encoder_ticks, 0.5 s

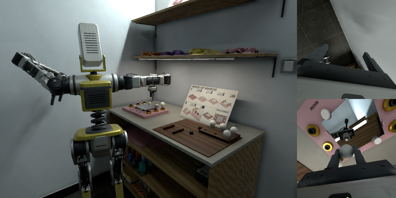R joints 87 90 -88 94 -90 89 -84, 356 -524 126, 0 0 -100, 100 -5 0, 40. L joints 139 44 -144 122 -84 74 -48, 393 286 169, 12 32 -94, 94 -34 0, 110. Torso joints 385. Base. Camera -1125 61 493, 91 -34 -22, -35 -94 -1
3043,3076,1045,3113,1021,3066,1091,40,3627,2549,409,3435,1091,2892,1504,110,385,0,0,2048

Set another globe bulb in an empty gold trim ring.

3063,2827,1016,2919,1024,3054,571,36,3627,2549,409,3435,1091,2891,1504,110,386,0,0,2048
